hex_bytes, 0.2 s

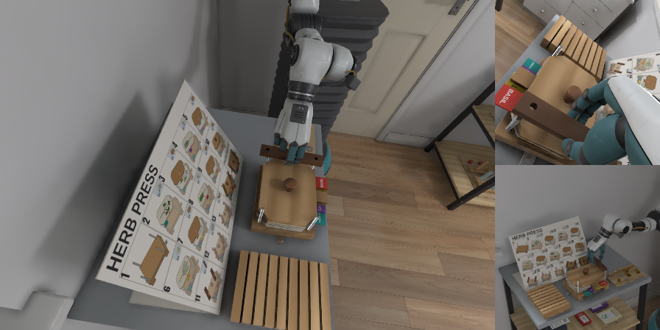R 149 471 386, 1 100 2, -19 2 -98, 22, tips 15 27 124, 24 64 126, 7 64 125, -10 43 56, -22 42 51. Base. Camera 608, 6 80 59, 100 -8 0

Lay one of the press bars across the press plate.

82583581F7E47F77A5EC3800800800800800800800800800800800800800800800800800800
